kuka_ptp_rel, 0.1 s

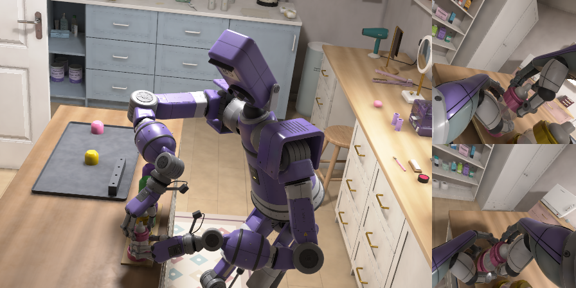R joints 119 12 -104 102 53 -74 91, 505 84 99, 1 1 -100, 99 15 1, 47, tips 11 14 125, 26 75 125, 7 77 125, -10 43 55. L joints 24 37 -27 120 1 -27 112, 502 87 57, 44 -84 -31, -88 -47 1, 50, tips 14 -14 124, 24 -79 126, 7 -79 126, -10 -43 56. Torso joints 439. Base. Camera 1104 1381 1155, -48 -75 -46, -86 49 10

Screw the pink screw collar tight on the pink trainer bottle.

R: GRIP(48.6)
L: PTP_REL {A1 0.05, A2 0.09, A3 0.02, A4 0.03, A5 0.11, A6 -0.02, A7 0.01}
L: GRIP(51.7)
L: SET_thumb({thumb_x 0.4, thumb_y 1.2, thumb_z 0.0})
L: SET_index({index_x -0.3, index_y -1.4, index_z 0.0})
L: SET_middle({middle_x 0.2, middle_y -1.4, middle_z 0.1})
